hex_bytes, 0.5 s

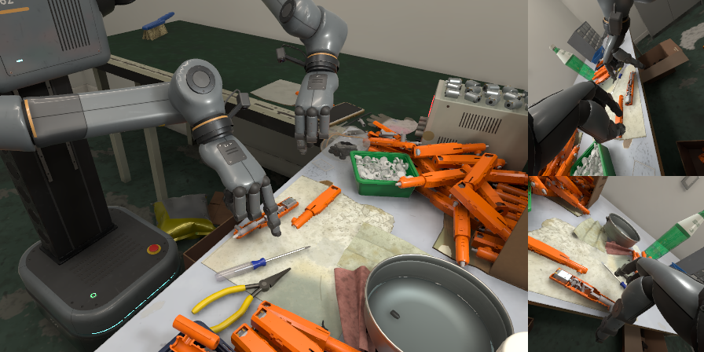R -19 397 454, 3 100 -4, 63 -5 -78, 71, tips 17 -13 122, 29 105 124, 6 44 75, -13 40 66. L 95 352 614, 8 99 -12, 25 10 96, 4, tips 17 -32 124, 25 -61 124, 6 -44 75, -13 -40 67. Camera 1192, 1 57 82, 100 -2 0

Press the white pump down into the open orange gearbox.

7FF7FC8818008008008FD8048FF7C97E26EE79D800800800800800800800800800800800800F50800800800800800800800800800800800800
